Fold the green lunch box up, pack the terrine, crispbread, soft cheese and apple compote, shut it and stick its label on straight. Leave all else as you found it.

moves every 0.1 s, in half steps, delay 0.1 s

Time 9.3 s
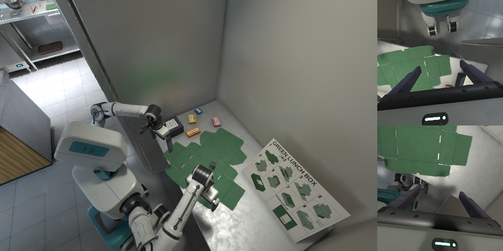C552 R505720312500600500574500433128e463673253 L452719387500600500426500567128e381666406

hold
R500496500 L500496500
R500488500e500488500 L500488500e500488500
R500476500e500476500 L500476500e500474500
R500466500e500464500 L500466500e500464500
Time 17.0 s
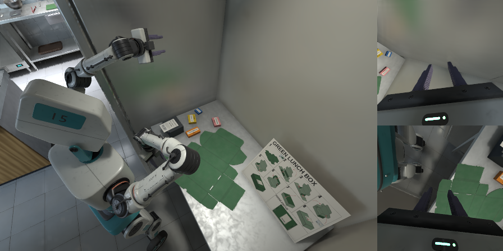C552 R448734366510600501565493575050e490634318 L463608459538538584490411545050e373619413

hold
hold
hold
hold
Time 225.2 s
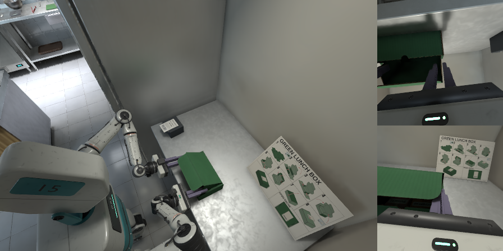C552 R512744331587532539540504408002e493672266 L481740375585533542455504589017e401685410

L481466565503510511508e371472541
L515448564505520518500e380442527
L549432543507528525506e419420510
L565422533505532529500
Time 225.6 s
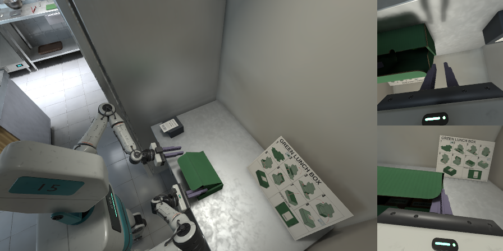C552 R512744332587532539539504408002e493672266 L481731386585541534465497593031e380679416

L562422528505532529507
L551438516505532529500
L541456503505532529500
L532474485507534532509e531450481
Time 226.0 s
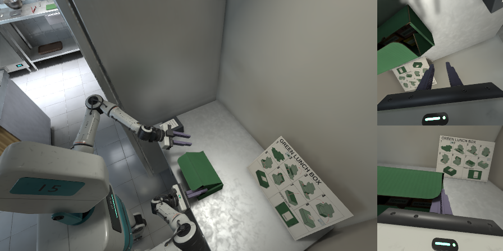C552 R512744332587532539540504408002e493672266 L494715391580558515490488599038e374662414

L520498462507542538500e547470484
L512516443509548543508e563478480
L506522435509550543500
L502524434509550545509
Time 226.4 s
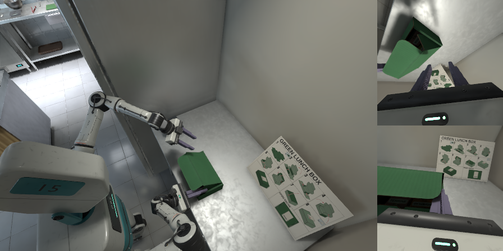C552 R512744332587532539540504408002e493672266 L498715383562579497526484595055e384653410

L500524435509550545500
L499522437509550545509
L500520441509548543500
L501518444509548543508
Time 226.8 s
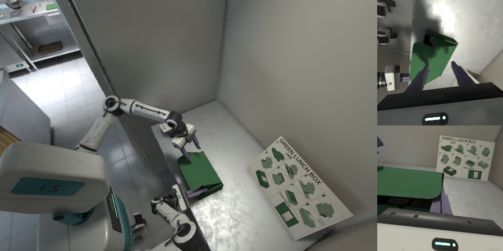C552 R512744332587532539540504408002e493672266 L498720369528595485564494577073e405652401

L501518446511548544500e610512405
L499526449510546541497e600522398
L496544455508540534500
R502502501499500502516 L494548467507528525494
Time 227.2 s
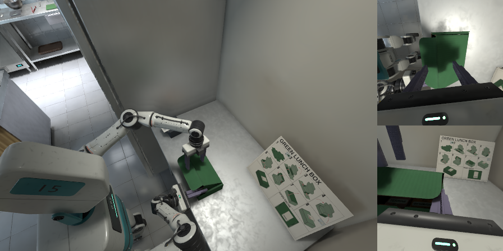C552 R512744332587532539540504408002e492672266 L498725356491599488586514550081e428656382

R502498501e506504489 L496530486505514512500
Re506506487 L499510497
R501498503 L499502502
R490494497e504508493
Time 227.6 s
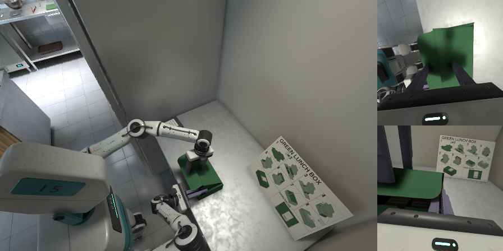C552 R512744332586532539540504408016e493673265 L497730353482598492589520542075e436662373

R469486484e507508490
R453482477e503504499
R453482477e498498508
R469486471500500500491
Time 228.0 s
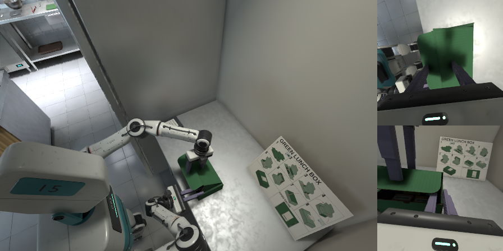C552 R505741328586533539540504408018e494674264 L497730353482598492589520542075e436661373

R493490458
R518502464494490506482e523482436
R535518496483468520500e533474378
R543526522474452529500e528478341
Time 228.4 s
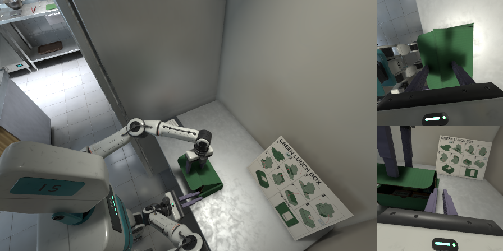C552 R505741322582538543546502411009e496671258 L497730353482598492589520542075e436661373

R531526522480460523500e514494378
R511528512493480510500e506512449
R501526504e502526492
R500520500e503528497
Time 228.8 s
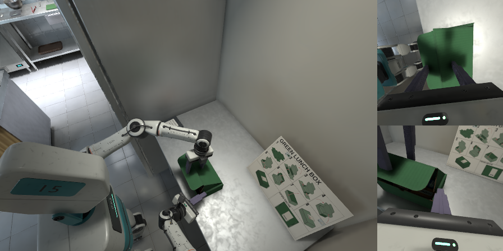C552 R510746325565553554564500424000e500670234 L497730353482598492589520542075e435662373

R500516500e503518497
R500516500e502510501
hold
hold
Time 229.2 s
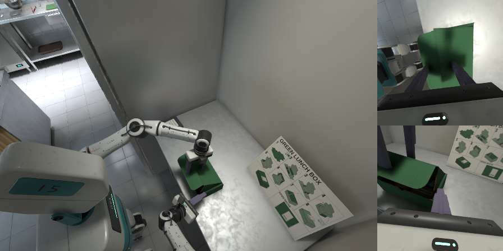C552 R510747325565552555564500424000e501673233 L497730353482598492589520542075e436661373

L501504503501500498497
L503510505504500489500
L502516507509500480490
L504518508514500471500
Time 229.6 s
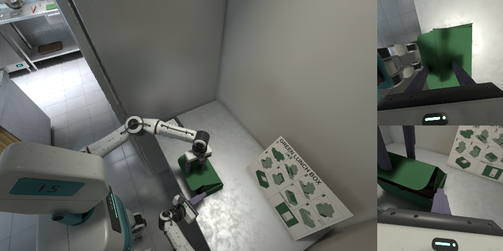C552 R510747325565552555564500424000e501674233 L497731354488599494590513542073e434660376

L504518506517500466491e459462537
L507514504517500468500e462462526
L509512505514500471492e471472518
L511510506513500473500e475476513
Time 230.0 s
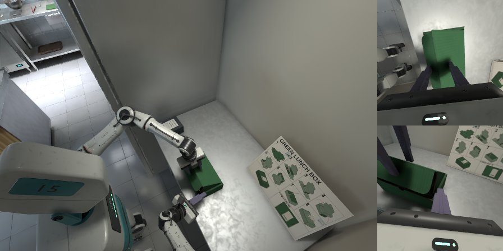C552 R510747325565551555565500424000e501674233 L498734354513599507589485542050e425653384

R501516498 L509512505513500473500e479478508
L503522503514500471500e484478503
L494532498514500471506
L489536494511500478500
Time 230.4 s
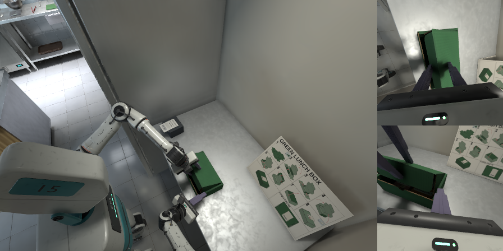C552 R510747325565551555565500424000e501674233 L498738355535592516584462539049e420647386

L487534494505500491508
L485520495492500518500
L479508493479498546500
L476500488472500560500
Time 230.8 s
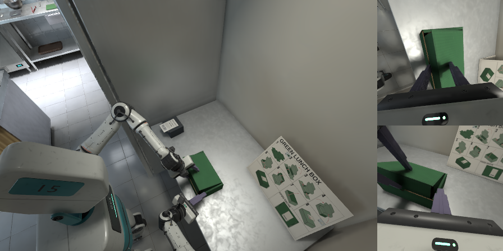C552 R510747325565551555565500424000e501674233 L495743353532593516584464540058e420647386

L475498486471502558500
L483510488480502536500
L492526493494500513503e515520492
L497530497499500504500e508510494
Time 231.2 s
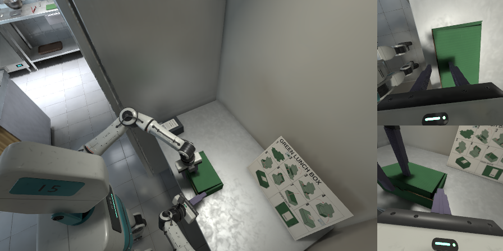C552 R510747325565551555565500424000e501674233 L491744351501600500591499543057e426656385

L500526500
L504520501
L504514501
L502508501
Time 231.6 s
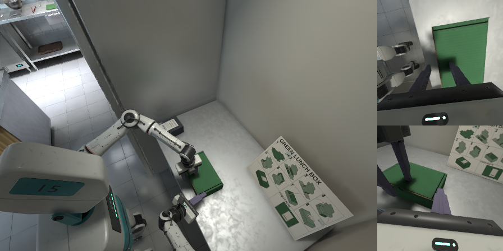C552 R510747325565551555565500424000e501674233 L490749351500600500591500542060e427659385

hold
hold
hold
Re497472522
Re491446541
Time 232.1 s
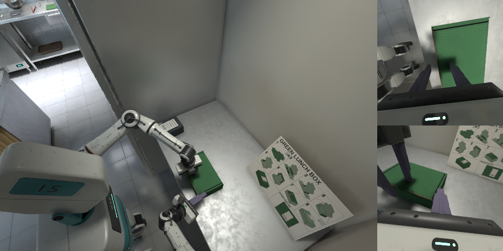C552 R510747325565551556565500424000e501674233 L490749351500600500591500542060e427659385

Re483438553
Re478438556
Re473440559
Re472448556
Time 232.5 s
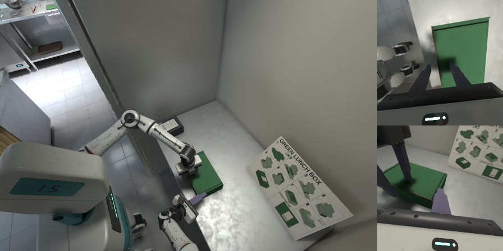C552 R510747325565551556565500424000e497661243 L490749351500600500591500542061e427659385

hold
hold
R509494480497500503520e505494466 L492468518503500497500
R516472463495500503540e510490421 L478440541505498491497
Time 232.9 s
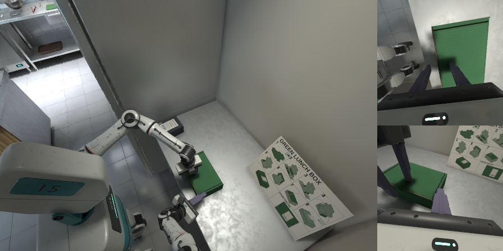C552 R510747325565551556565500424000e494654249 L490749351500600500591500542060e427659385

R520452458e509494400 L463454564507496485500
R517452461e503498404 L448484582510498482496
R511472478e499500443 L445500594511498480500
R506490496 L445502594511496480500
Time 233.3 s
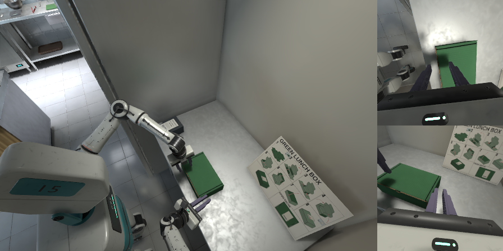C552 R514739317565553555565500424026e495653230 L483741364511599506589488543056e413651395

L443502591512496481500e396520563
L443500591512498481497e389542563
L445500592512498481500e386558556
L445500592513496479500e380560541
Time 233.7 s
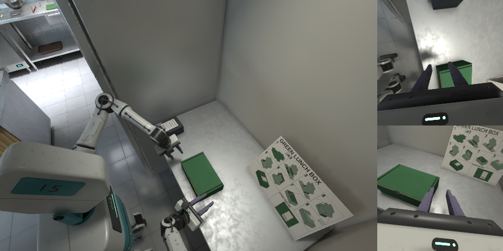C552 R515737316565553555565500424040e495653227 L470741385527595514585470543053e389654409

L444500591511496478500e371570528
L443498593511496480497
L442498595512496481500
R501502498 L443498593513496479500
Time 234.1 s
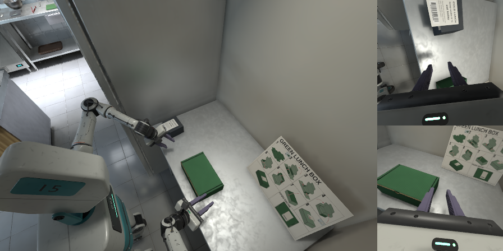C552 R515737316565553555565500424040e495653227 L458740405541588523577453542050e361669416

L443498591511496478500
L443498591511496480497
L443498593512496481500
L447498586512496481500
